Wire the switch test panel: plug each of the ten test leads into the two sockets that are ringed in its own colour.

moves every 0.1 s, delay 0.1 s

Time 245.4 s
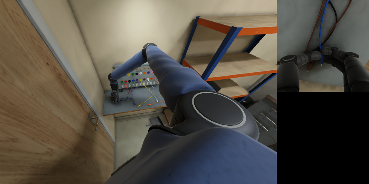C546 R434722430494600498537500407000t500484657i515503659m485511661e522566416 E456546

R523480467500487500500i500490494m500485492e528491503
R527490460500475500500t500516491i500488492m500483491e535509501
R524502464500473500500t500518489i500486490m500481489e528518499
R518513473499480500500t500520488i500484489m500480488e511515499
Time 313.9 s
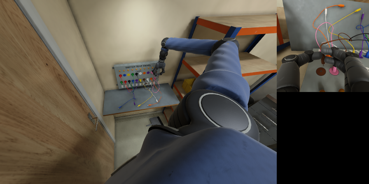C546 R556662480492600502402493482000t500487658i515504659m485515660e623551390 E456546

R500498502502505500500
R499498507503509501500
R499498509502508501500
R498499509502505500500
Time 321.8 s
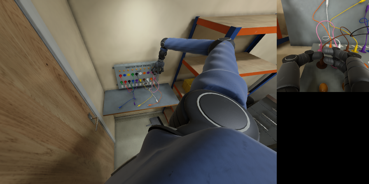C546 R555663488491599507402493482000t500488658i515508659m485513661e620551392 E456546

Rt500504498m500494497
hold
Rt500505497i500498499m500493497
Ri500497499
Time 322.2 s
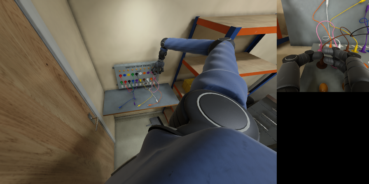C546 R555663488491599507402493482000t500488658i515506659m485512660e620551392 E456546

Rt500506497m500492497
Ri500497498
Rt500507496i500496498m500491496
hold
R500498498t500508495m500490495
Rt500509495i500496497
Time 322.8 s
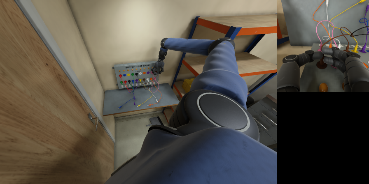C546 R555663488491599507402493482000t500488658i515505659m485512661e620551392 E456546

R500497499
R500497501t500510494i500495497m500489495
R499497503
R499497505t500510494i500494497m500487494
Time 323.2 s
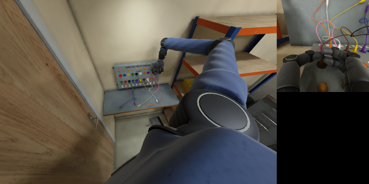C546 R555663488491599507402493482000t500489658i515505658m485513661e620551392 E456546

R499498507
R498498508t500511493i500493496m500486493
R497498509501500500500
R497499512t500512492m500485493
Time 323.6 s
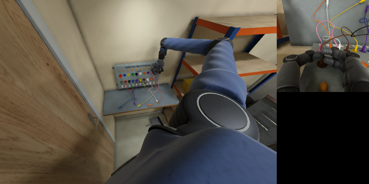C546 R555663490492599506402493482000t500489658i515504659m485513661e618552395 E456546

R497498512
R497497512t500513491i500492495m500484492
R497496512
hold
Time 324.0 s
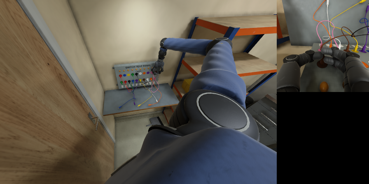C546 R555663491492599506402493481000t500489658i515504659m485513661e617552396 E456546

Rt500514490i500491494m500483491
hold
Rt500515490m500482491
R497497511t500513491i500493495m500484492
R498497507t500503496i500503498m500494495
R499497504t500491501i500513501m500504498
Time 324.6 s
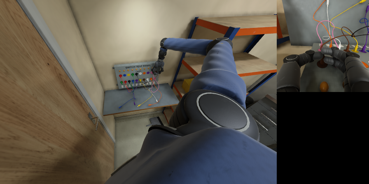C546 R555663491492599507402493481000t500489658i515504659m485513661e618552395 E456546

R499498501t500488501i500517502m500508499
R499497500t500486501i500516502m500509500
R500496499t500486502i500509501
R501492492t500494500i500503500
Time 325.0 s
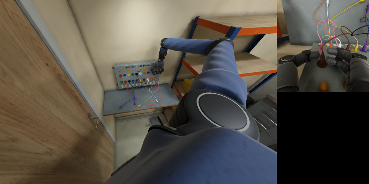C546 R555663489492599507402493482020t500478659i515521660m485520660e619552393 E456546

R501485485t500501500
R497480475t500503500m500500501
R488480464m500499500
R478487456
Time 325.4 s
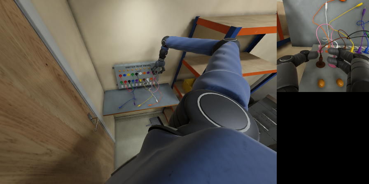C546 R554657482491599508402493482024t500476659i515522660m485523660e624551389 E456546

R468497454
R462505454499490499500
R459508454499474499500
R461507456499462500500
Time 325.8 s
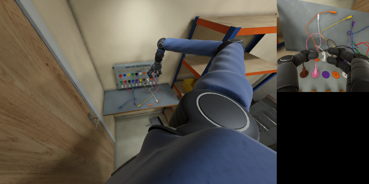C546 R538658460492599507407495464023t500477659i515522660m485522660e627551387 E456546

R465507460499457500500
R468508464499455500500e487499512
R469510468499454500500e483499514
R470512473500455500500e481501515
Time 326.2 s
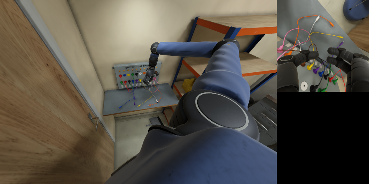C546 R525662446491600501442495419023t500477659i515522660m485522660e624552389 E456546

R471516476501455500500e478501517
R472517480501455500500
R472518482500455500500
R473520482500455500500
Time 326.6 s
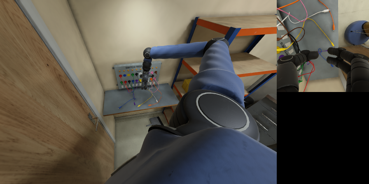C546 R513670436493600496507496400023t500477659i515522660m485522660e615552396 E456546

R472521483501455501500e471503517
R473522484501455501500
R473522484501455501500
R474527485501455501500
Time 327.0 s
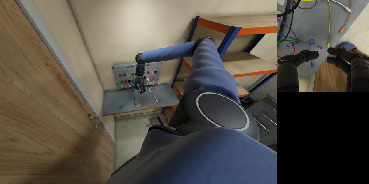C546 R501679429497600493569497428023t500477659i515522660m485522660e601553404 E456546

R475533487501455502500e466509514
R479539490501456502500e465511513
R485546496501457502500e467515511
R490549498501465502500e472518508
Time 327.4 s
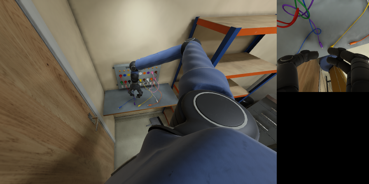C546 R490699425501600493600498496023t500477659i515522660m485522660e582559411 E456546

R495544499500478502500e479517505
R498535499500489501500
R500525500501496501500
R500515499
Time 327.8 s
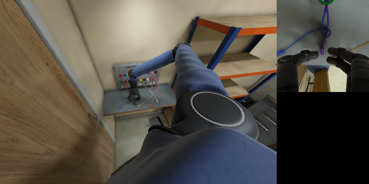C546 R489714425502600493598499518023t500477659i515522660m485522660e575564413 E456546

R501507499
hold
hold
hold
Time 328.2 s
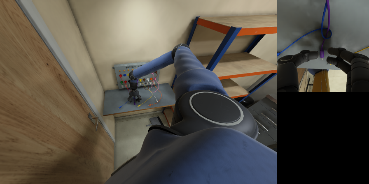C546 R489718425501600494598500518023t500477659i515522660m485522660e574566413 E456546

R498508499500496500500
R497517500500491500500
R498518500
R499513500t500504500i500496500m500496500
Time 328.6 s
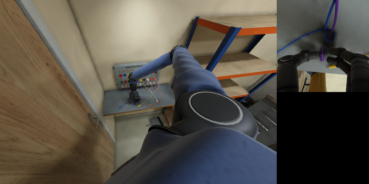C546 R488724426502600493597500526023t500477659i515522660m485522660e570569413 E456546

R501507499i500495500m500495500
R500501498t500504500m500495500
Rt500503500i500496501m500495500
R500500498500499500500t500503500i500497501m500495500
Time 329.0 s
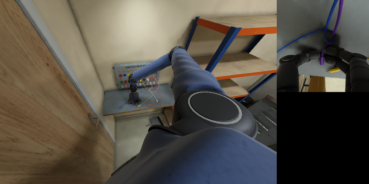C546 R488726426502600494597500525014t500481658i515517659m485517660e569570413 E456546

Rt500503500i500497501m500495500
Rt500503500i500497501m500495500
Rt500498501i500497502m500500499
Rt500498500i500497501m500501499
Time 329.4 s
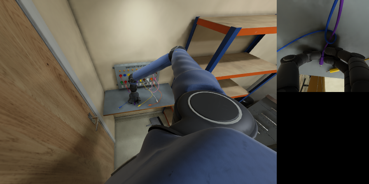C546 R488726426502600494596500526007t500483658i515514659m485513661e569570413 E456546

Ri500496501
Ri500496501
hold
Ri500497501
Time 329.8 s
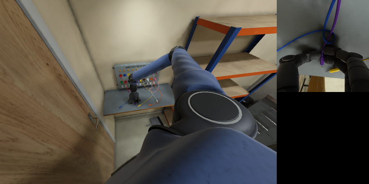C546 R488726426502600494596500526008t500482658i515510659m485514660e569570413 E456546

Ri500497501
Ri500497501
R499500498i500497502
Ri500497502
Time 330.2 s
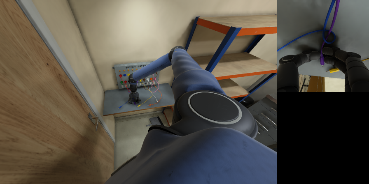C546 R488726426502600494596500526006t500482658i515506659m485514660e569570413 E456546

Ri500497502
Rt500506498i500499499m500496498
Rt500513494i500493496m500490496
Rt500520489i500488492m500484492
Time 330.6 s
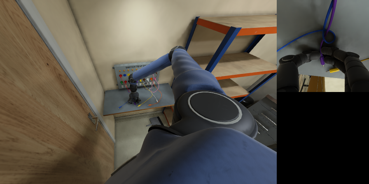C546 R488726426502600494596500526003t500483658i515504659m485514659e569570413 E456546

Rt500519488i500487492m500484491
Rt500518489i500487492m500483491
Rt500518489
R499493498
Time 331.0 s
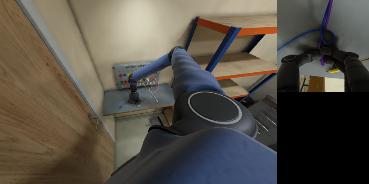C546 R488726426502600494596500526000t500487657i515502658m485513659e569570413 E456546

R499486498
R500473498500502500500t500516490i500488493m500484492
R501460498500505500500t500513492i500491495m500486494
R502449496500516500500t500510495i500493497m500489496e520479497
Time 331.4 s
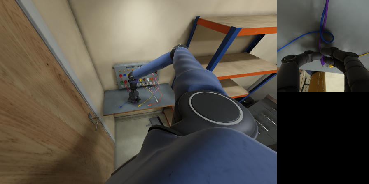C546 R488718425501600494597500524000t500487658i515502658m485513660e572567413 E456546

R502443493500530500500t500512493i500492495m500487494
R502444492500539500500t500514491i500490494m500485493
R503449492500542499500t500517489i500488492m500484491
R504453493500543499500t500519487i500487491m500482490
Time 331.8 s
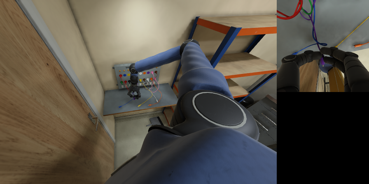C546 R489695423498600495597501478000t500486658i515502659m485513660e584559410 E456546

R504455495500545500500t500520487i500486491m500481490e522487492
R507458499500546500500
R510460504500545499500
R514464509500545499500i500485490m500481489
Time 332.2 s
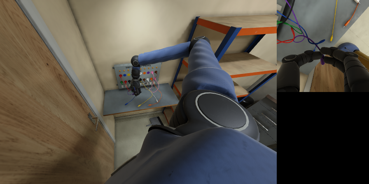C546 R492674423494600499555502416000t500487659i515502659m485513661e598553405 E456546

R517468514500545499500t500520486
R520472518501545499500
R521476521501545499500e515494493
R523479523501545499500e513495493
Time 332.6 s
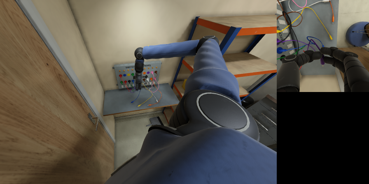C546 R500663430495600503498503400000t500487659i515502659m485513661e604551402 E456546

R525481525500545499500
R527485526500545498500
R530487529501545498500
R533491532501544498500
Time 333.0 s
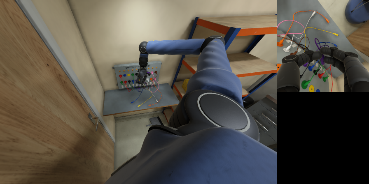C546 R511656442499600505434503425000t500487659i515502659m485513661e610550399 E456546

R536494536500544499500
R538498538500537499500
R535501540501525499500
R527506539501514499500
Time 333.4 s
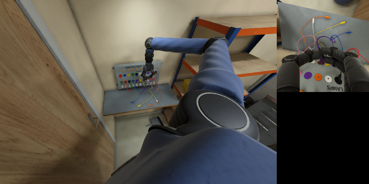C546 R529655462503600504403503478000t500487659i515502659m485513661e613551397 E456546

R516512534501505499500
R505514526
R499512518
R498508509
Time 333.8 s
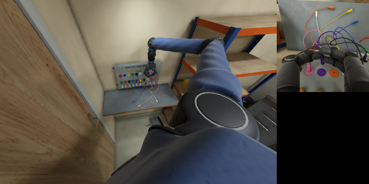C546 R533661473503600503402504483000t500487659i515502659m485513661e610552398 E456546

R499503503t500519488i500486491m500482490
R499499500501500500500t500516490i500489493m500484492
Rt500512493i500492495m500487494e496494503
Rt500510494i500493496m500489495
